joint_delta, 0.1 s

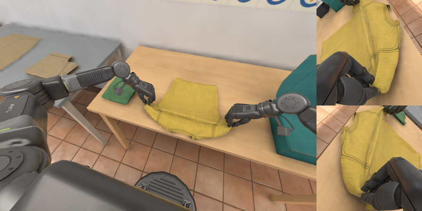R joints 64 55 -72 95 103 -61 -55, 451 -204 45, 0 0 -100, 11 99 0, 0, tips 15 39 125, 21 52 126, 4 49 125, -13 47 122, -28 49 109. L joints 64 57 -74 97 102 -58 -51, 449 213 45, 0 0 -100, -18 98 0, 0, tips 16 -39 125, 22 -53 126, 5 -50 125, -13 -48 122, -28 -49 109. Torso joints 285. Base. Head 18 51. Camera 87 24 567, 56 20 -80, 32 -95 -1

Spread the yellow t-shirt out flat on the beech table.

R496500499501498504500501t504536482i498480491m501493495r500501500l500500500 L499498498499497497498500t504467483i497520491m500507496r500499500l500499500 B500500500
